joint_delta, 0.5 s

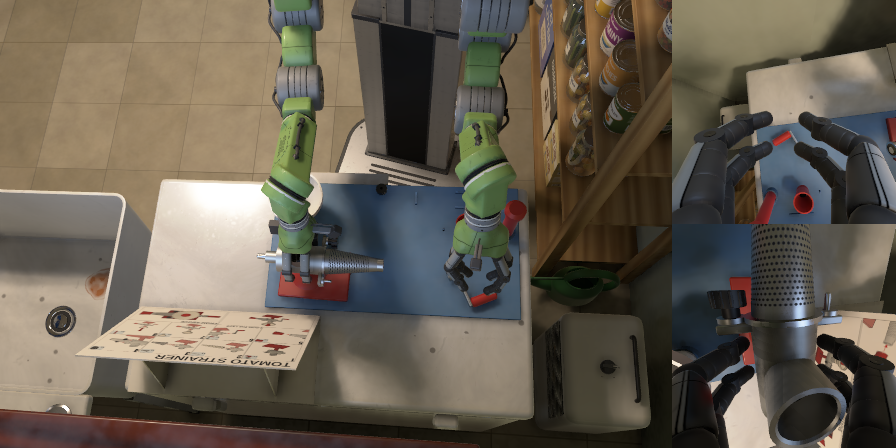R joints -18 -7 65 63 49 -135 56, 542 -55 131, 24 5 -97, 95 20 24, 70, tips 18 -43 147, 18 42 147, -18 42 147, -18 -42 147. L joints 11 -21 82 77 53 -145 138, 517 301 254, 44 15 -89, 9 -99 -13, 26, tips 19 22 145, 18 -20 145, -18 -20 145, -18 19 145. Torso joints 743. Base. Camera 851 258 1424, -29 -20 -94, -31 95 -10

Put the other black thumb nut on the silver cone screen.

R526521579503644333661515t500493500i500508499m500508500r500493499 L354442501444517477437510t500504502i500494501m500494501r500507501 T501 B500500500
